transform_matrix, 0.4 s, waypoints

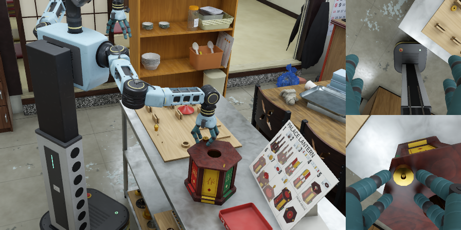R 144 -654 211, 0 0 -100, 21 -98 0, 30, tips 19 -23 131, 19 24 131, -19 23 131, -19 -23 131. L 441 92 442, 0 0 -100, 0 -100 0, 112, tips 19 66 131, 19 -66 131, -19 -66 131, -19 66 131. Base. Camera -1047 -1258 1126, 72 47 -52, 57 -82 5
right matrix: 0.978 0.208 0.000 0.144 0.208 -0.978 0.000 -0.654 0.000 0.000 -1.000 0.211; gripper: 0.030; thumb: 0.019 -0.023 0.131; index: 0.019 0.024 0.131; middle: -0.019 0.023 0.131; ring: -0.019 -0.023 0.131
left matrix: 1.000 0.000 -0.002 0.441 0.000 -1.000 0.002 0.092 -0.002 -0.002 -1.000 0.442; gripper: 0.112; thumb: 0.019 0.066 0.131; index: 0.019 -0.066 0.131; middle: -0.019 -0.066 0.131; ring: -0.019 0.066 0.131
base: 0.000 0.000 0.000

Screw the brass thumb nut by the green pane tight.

right matrix: 0.813 0.582 0.003 0.146 0.582 -0.813 -0.004 -0.661 0.000 0.006 -1.000 0.211; gripper: 0.020; thumb: 0.019 -0.018 0.131; index: 0.019 0.019 0.131; middle: -0.019 0.018 0.131; ring: -0.019 -0.019 0.131
left matrix: 1.000 0.001 -0.001 0.441 0.001 -1.000 0.001 0.092 -0.001 -0.001 -1.000 0.442
